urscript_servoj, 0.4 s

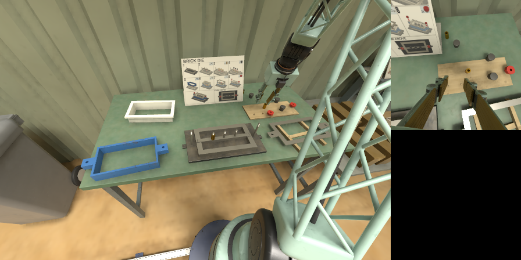R joints 30 28 117 11 20 -22, 689 -351 117, 27 -8 -96, -29 -96 0, 52. Torso joints 70. Base. Head -11 48. Camera 57 194 648, 66 -13 -74, -19 -98 0
servoj([0.5177, 0.4912, 2.0351, 0.1871, 0.3463, -0.3905])
rq_move(180)
set_torso([0.070])
set_base([0.000, 0.000, 0.0000])
set_head([-0.1935, 0.8367])

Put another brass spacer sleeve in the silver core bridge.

servoj([0.5312, 0.5547, 1.9956, 0.0045, 0.2495, -0.0124])
set_base([0.000, 0.000, 0.0001])
